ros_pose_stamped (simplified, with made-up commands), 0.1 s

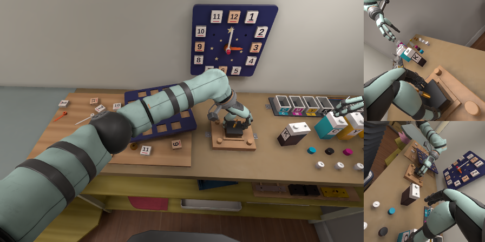R 473 -474 156, 0 0 -100, 41 91 0, 81, tips 13 -10 103, 18 89 104, 3 90 105. L 507 -160 57, 0 0 -100, 0 100 0, 50, tips 13 -7 105, 17 -69 105, 3 -69 105. Base. Head 3 44. Camera 151 2 541, 61 4 -79, 5 -100 -1
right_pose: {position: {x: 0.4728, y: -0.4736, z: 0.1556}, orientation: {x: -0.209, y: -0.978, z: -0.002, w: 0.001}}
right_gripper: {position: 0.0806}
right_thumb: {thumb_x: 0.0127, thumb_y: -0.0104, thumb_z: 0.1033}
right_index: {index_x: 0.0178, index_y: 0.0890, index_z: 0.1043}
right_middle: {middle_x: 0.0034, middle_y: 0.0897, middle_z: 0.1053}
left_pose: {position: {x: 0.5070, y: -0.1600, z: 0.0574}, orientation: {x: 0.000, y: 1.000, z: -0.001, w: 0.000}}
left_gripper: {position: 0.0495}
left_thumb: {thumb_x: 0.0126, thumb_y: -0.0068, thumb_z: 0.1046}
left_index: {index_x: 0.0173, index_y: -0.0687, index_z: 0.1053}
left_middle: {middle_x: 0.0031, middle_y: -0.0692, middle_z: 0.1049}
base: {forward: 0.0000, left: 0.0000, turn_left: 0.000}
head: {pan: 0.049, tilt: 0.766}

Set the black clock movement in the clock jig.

right_pose: {position: {x: 0.4728, y: -0.4740, z: 0.1553}, orientation: {x: -0.209, y: -0.978, z: -0.001, w: 0.002}}
right_thumb: {thumb_x: 0.0126, thumb_y: -0.0103, thumb_z: 0.1033}
right_middle: {middle_x: 0.0034, middle_y: 0.0896, middle_z: 0.1053}
left_pose: {position: {x: 0.5062, y: -0.1603, z: 0.0546}, orientation: {x: 0.000, y: 1.000, z: -0.001, w: -0.005}}
left_gripper: {position: 0.0346}
left_thumb: {thumb_x: 0.0138, thumb_y: -0.0288, thumb_z: 0.1016}
left_index: {index_x: 0.0170, index_y: -0.0543, index_z: 0.1032}
left_middle: {middle_x: 0.0034, middle_y: -0.0620, middle_z: 0.1033}
base: {forward: 0.0002, left: 0.0000, turn_left: 0.000}
head: {pan: 0.050, tilt: 0.765}
